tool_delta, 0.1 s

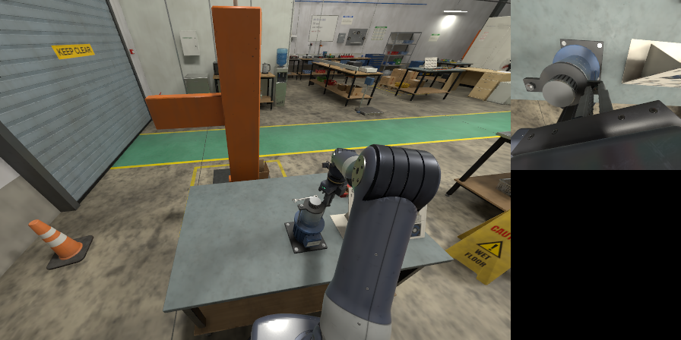R 315 563 503, 0 100 0, 88 0 47, 12. Base. Camera 1580, 0 61 79, 100 0 0

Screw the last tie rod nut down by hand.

R500499500500501499515 B500500500
